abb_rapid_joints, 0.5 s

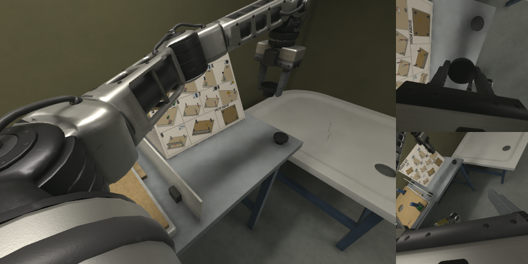R joints 92 108 -51 134 -45 66 0, 296 -258 1137, 52 62 -58, 63 -74 -22, 110. L joints 95 33 -73 49 -101 107 15, 582 316 1003, 1 0 -100, 0 -100 0, 52. Torso joints 347. Base. Head 50 38. Camera 96 66 1233, 51 60 -62, 77 -64 0
T_ROB_R: MoveAbsJ [91.9,108.1,-50.7,133.8,-44.7,66.3,0.2], vmax, fine, tool0;
T_ROB_R: g_MoveTo 110.0;
T_ROB_L: MoveAbsJ [94.7,32.9,-72.6,49.0,-100.5,107.1,14.9], vmax, fine, tool0;
T_ROB_L: g_MoveTo 52.1;
Set_torso [347.2];
Set_base [0.0,0.0,0.0];
Set_head [50.0,38.0];

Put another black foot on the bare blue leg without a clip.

T_ROB_R: MoveAbsJ [91.8,108.0,-50.6,133.8,-44.8,66.3,0.3], vmax, fine, tool0;
T_ROB_L: MoveAbsJ [103.8,27.8,-73.1,38.6,-101.1,113.7,10.1], vmax, fine, tool0;
T_ROB_L: g_MoveTo 42.1;
Set_base [-0.3,0.0,0.0];
